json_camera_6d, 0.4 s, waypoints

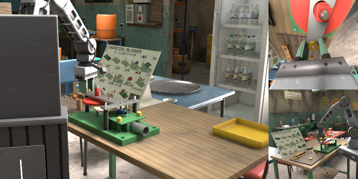R -207 -3 1442, -1 97 25, -46 22 -86, 34. Base. Camera 474, 1 -97 -24
{"arm": {"position": [-0.207, -0.003, 1.442], "rotation": [0.890, 0.123, -0.439, -0.456, 0.220, -0.863], "gripper": 0.034}, "base": [0.000, 0.000, 0.000]}

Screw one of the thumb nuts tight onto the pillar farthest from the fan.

{"arm": {"position": [-0.207, -0.003, 1.441], "rotation": [0.937, -0.075, 0.342, 0.350, 0.238, -0.906], "gripper": 0.034}, "base": [0.001, 0.000, 0.000]}
